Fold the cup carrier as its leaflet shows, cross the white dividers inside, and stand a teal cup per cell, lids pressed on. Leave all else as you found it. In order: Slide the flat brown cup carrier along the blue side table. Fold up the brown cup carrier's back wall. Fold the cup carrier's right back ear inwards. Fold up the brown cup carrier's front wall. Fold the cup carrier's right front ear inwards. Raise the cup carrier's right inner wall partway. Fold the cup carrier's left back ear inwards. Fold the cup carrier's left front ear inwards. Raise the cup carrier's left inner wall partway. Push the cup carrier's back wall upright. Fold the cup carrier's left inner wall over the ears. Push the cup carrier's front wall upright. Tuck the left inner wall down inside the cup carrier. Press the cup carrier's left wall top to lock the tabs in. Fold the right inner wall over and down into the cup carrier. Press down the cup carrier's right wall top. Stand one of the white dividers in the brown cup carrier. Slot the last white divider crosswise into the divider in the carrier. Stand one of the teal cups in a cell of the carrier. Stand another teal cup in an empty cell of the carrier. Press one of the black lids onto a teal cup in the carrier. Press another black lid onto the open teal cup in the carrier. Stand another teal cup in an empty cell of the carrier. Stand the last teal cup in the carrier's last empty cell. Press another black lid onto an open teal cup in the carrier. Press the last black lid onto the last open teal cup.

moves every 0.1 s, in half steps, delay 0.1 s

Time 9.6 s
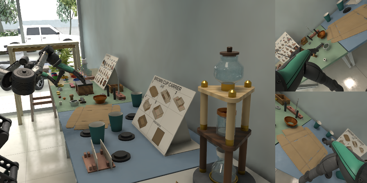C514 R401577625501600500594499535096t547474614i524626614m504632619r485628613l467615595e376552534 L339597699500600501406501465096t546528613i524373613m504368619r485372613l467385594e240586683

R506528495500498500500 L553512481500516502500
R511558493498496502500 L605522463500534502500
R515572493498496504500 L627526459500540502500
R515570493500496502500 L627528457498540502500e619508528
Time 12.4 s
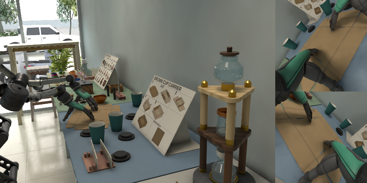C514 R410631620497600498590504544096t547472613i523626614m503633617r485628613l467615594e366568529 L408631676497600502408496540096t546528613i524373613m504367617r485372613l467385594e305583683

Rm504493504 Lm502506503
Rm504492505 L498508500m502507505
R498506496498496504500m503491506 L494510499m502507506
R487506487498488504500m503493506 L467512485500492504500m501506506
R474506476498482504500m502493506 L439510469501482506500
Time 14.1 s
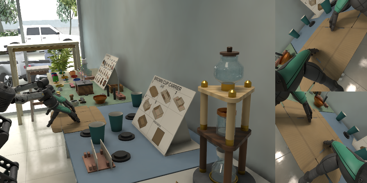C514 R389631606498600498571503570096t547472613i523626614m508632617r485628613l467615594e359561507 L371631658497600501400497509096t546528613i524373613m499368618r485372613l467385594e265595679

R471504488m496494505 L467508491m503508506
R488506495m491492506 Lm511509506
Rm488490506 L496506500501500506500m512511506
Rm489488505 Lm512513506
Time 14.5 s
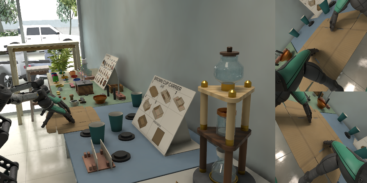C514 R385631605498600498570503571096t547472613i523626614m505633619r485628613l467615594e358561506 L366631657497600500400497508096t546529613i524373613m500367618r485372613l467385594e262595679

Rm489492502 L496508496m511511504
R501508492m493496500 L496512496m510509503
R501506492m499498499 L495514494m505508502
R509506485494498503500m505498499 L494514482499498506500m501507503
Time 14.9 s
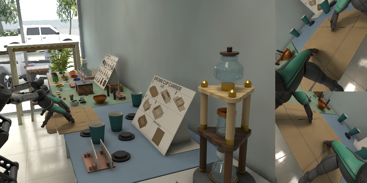C514 R384631605498600498570503572096t547472613i523626614m498631618r485628613l467615594e358561506 L366631657498600501400498508096t546529613i524373613m509369618r485372613l467385594e261595679

R514504481496494502500m510497500 L494512472499494508500m497507504
R513504485m512497502 L494510476499496508500m495508505
Rm510494505 Lm497507506
R500502498498500502500m505494505 Lm500506506
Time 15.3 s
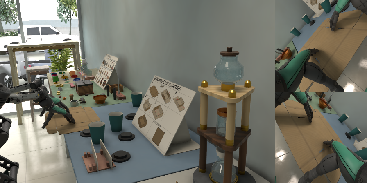C514 R386631602497600497568504573096t547472613i523626614m509632616r485628613l467615594e357559504 L365632654498600500400498503096t546529613i524373613m501368617r485372613l467385594e261596676

Rm498494505 Lm505506506
R498498500t483508507i498487507m493478508r502477509l504490507 L498506498t483491507i498523511m506522507r502524509l504510507
R498470500t468524511i498472511m493466507r502471509l505483511 L498478498t469476511i497535512m505535506r502529509l506517511
R508444503496500504500t471527511i498471510m496465506r502471506l505482511 L495450494501506508500t472473511i498535510m503537506r502528506l505518511
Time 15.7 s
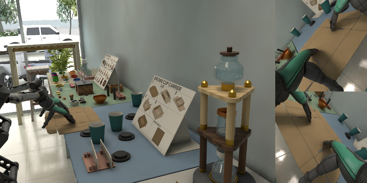C514 R386629603497600497568504574096t538475616i522618619m507624622r486616618l469610598e358558504 L365631653498600500400498504096t538525616i522384619m502372621r486384619l469390598e262596676

R547450528493508509500t484520505r501485501e535488537 L493456487503528510500i499521503r501515501
R583474557489516513500t496513501m500490500r500495500e555506581 L488480475505554510500t496487501i500514500m500510500r501512500
R603488573487520515500i500495500r500495500l500497501e558514607 L486498473505566512500t499492500i500512500m500510500r500512500l500506503
R607492575487520515500t500501500m500496500l500497501e550510616 L486502473505566512500t500493499i500512500m500512500r500512500l500508503
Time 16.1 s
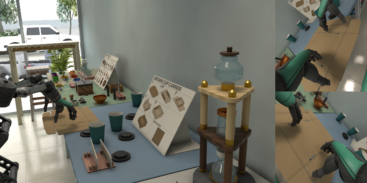C514 R398621610489599492573514567078t515501625i521594626m504593625r487595621l472596607e367559518 L363624649492600505405491530072t515498625i521416625m504406625r488409622l472404607e268594683

R607490571487520513500i500501500m500499500r500497500e541500623 L483498469505566510500t500491500i500512500m500512500r500512500l500510502
R602490567489520513500t500506500i500497500m500497500e533492630 L481498468503566510500t500490500i500505500m500512500r500512500l500512501
R592490560491518511500t500501500i500499500m500499500e521484625 L484498473503558508500t500489500i500505500m500512500r500511500
R581494553491516509500t500503500i500497500m500499500e510480620 L488498477503550506500t500490500m500510500r500505500
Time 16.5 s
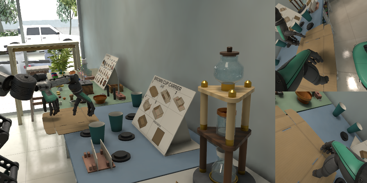C514 R423619626474595485580530553070t515505625i521590626m504590625r487591621l472593608e375557546 L359624643489598515435482574046t515486625i521428625m504423626r488426622l473421610e276591688

R568494544493512507500t500498500i500501500m500501500l500499501e502476612 L490498481503542506500t500490500r500504500l500506499
R538498525494508503500 L493500489500524504500t500497499i500503499m500502499l500506499
L498498496500508502500t501485496i500509498m500506498
Rl501500500 Lt500498500i500499500m500501500l500501500
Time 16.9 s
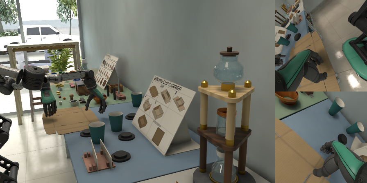C514 R431618632469593482581536546072t515504625i521591626m504591625r487591621l472592608e375553562 L358624641490598518451479585033t515479624i521431625m504429625r488429622l472426609e280590688

Rl500501500 Lt500491499i500503500m500502500l500501500
Lt499504502i500495501m500498501
Ll500501500
hold
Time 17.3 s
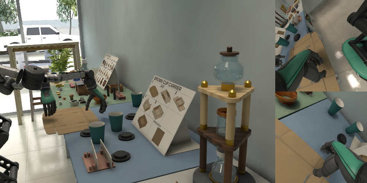C514 R431618632470594483582535546073t515504625i521591626m504591625r487591621l472592608e375554561 L358624641489598518451479585026t515473624i521433625m504431625r488430622l472428609e280590688

R502500498
Lt500501500
R500500500
hold
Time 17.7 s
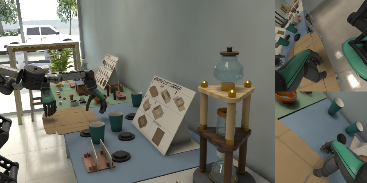C514 R432618632470594483582535546073t515504625i521591626m504591625r487591621l472592608e375554561 L358624641489598518451479585030t515476624i521430625m504430625r488430622l472428609e280590688

hold
R496508500500498502500 L493510495500498500500
R492520503498496504500 L485524485500494500500
R490528503496496504500 L485530485500494498500
R488530503496496504500 L489528491
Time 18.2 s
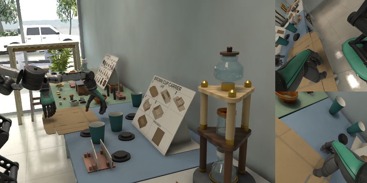C514 R431621632469593481580537547073t515504625i521591626m504591625r487591621l472592608e374555564 L356627639489598518449479583030t515476624i521430625m504430625r488430622l472428609e277591687

R490522503498496504500 L496526496
R496510500 L500524500
R494500497 L500516500
R481498492
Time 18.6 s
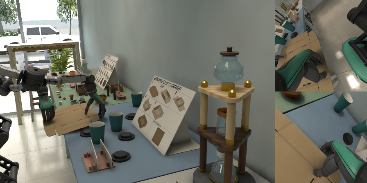C514 R429625632467592479578539549073t515503625i521591626m504591625r487591621l472592608e374556565 L355632638489598518449479583030t515476624i521430625m504431625r488430621l472428609e276591687

R473500488
R473500488
R481500492 L500490500
R492500497 L500474500
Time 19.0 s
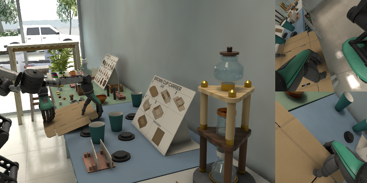C514 R424625630467592480578539549073t515503625i521591626m504591625r487591621l472592608e374558558 L355632638490598518449479583030t515476624i521430625m504430625r488430621l472428609e276591687

Ri500499500 L500462500r500499500
L500460502
L527468514496502498500
L567482534490506495500
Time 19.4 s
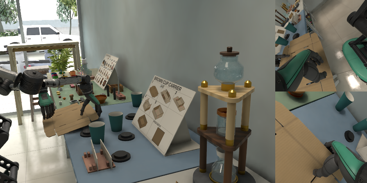C514 R423625630467592479578539549072t515503625i521591626m504591625r487591621l472592608e374558557 L356625639490598517449480583030t515476624i521430625m504430625r488429621l472428609e279590688

R500498500 L595492548483508491500
L603494551481508490500
L592502546483508489500
L574518538487506491500
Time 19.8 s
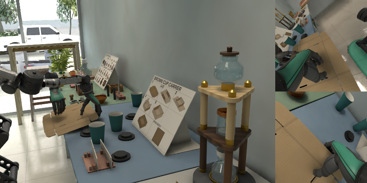C514 R423625630467592479578539549072t515503625i521590626m504591625r487591621l472592608e374558557 L376623648496600506453493588031t515476624i521430625m504430625r488429621l472428609e291587688

L544530522493504495500
L517534509
L502534502500500498500
Ri500499500 L498538504
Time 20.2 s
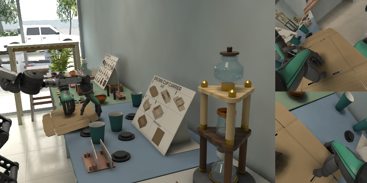C514 R423625630467592479578539548073t515503625i521592625m504591625r487591621l472592608e374558558 L384628651500600500455500590030t515476624i521430625m504432624r488430621l472428609e295587686

R494488499502500498500 L498538504m499497502
R483472493505500492500i500497500 Lm499497501
R471468487511500485500 L494532503m500499501
R460474481514498479500i500495501e498502412 Lm500498501
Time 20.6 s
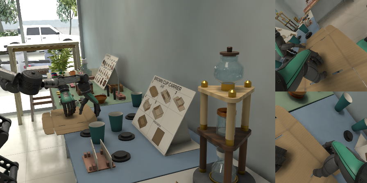C514 R420621629471594482580534549074t515503625i521593625m504591625r487591621l472592608e374558549 L385629652501600500455500589030t516476624i521430625m504431625r488429621l472428609e295587686

R454486480516498475500e492504412 Lm500499500e491510489
R452498480516500475500i500494501 Lt499496500i500502500m500501500
R450510482514500479500 Lt500491499i499504500m500502500
R452520482513498485500i501492501 Lt500491498
